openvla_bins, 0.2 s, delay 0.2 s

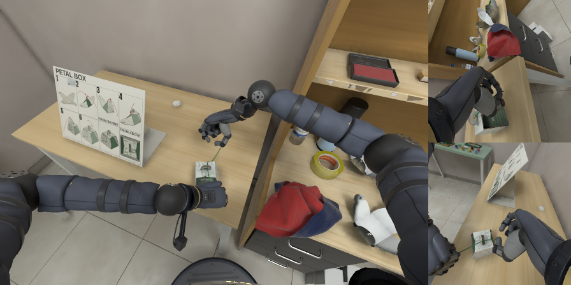R -6 6 615, -18 86 48, -85 -38 36, 6, tips 17 32 106, 18 62 107, 6 43 74, -10 41 66, -22 39 60. L -2 191 627, -2 25 97, -100 5 -4, 0, tips 17 -39 107, 19 -51 108, 7 -44 66, -10 -42 59, -22 -41 53. Base. Head -3 52. Camera 651, 0 -62 -79

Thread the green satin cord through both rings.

135 121 122 132 147 147 17 128 128 128 128 128 128 128 128 128 128 128 128 128 128 128 131 137 134 118 129 127 0 128 128 128 128 128 128 128 128 128 128 128 127 128 128 128 128 128 128 128 128
